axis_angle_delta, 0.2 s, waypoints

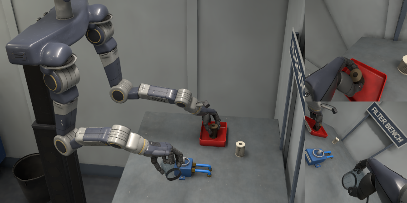R 468 -251 1031, 36 -4 -93, 84 45 30, 50, tips 16 14 124, 24 79 125, 6 79 125, -10 43 56, -22 42 51. L 590 201 894, 29 -19 -94, -54 -84 1, 31, tips 15 -23 124, 24 -68 125, 6 -70 125, -10 -43 56, -22 -42 51. Base. Camera 700 -1375 2014, -21 83 -52, 98 21 -5

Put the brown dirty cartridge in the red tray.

right position: 0.0 0.0 0.0; gripper: 3.5; thumb: 0.2 2.8 -0.6; index: -0.2 -1.3 -0.2; middle: 0.0 -1.3 -0.3; ring: 0.0 0.0 0.0; little: 0.0 0.0 0.0
left position: 0.0 0.1 -0.2; gripper: 1.6; thumb: 0.3 -3.3 -1.2; index: -0.3 1.8 -0.6; middle: 0.0 1.8 -0.7; ring: 0.0 0.0 0.0; little: 0.0 0.0 0.0
base: 0.0 0.0 0.0
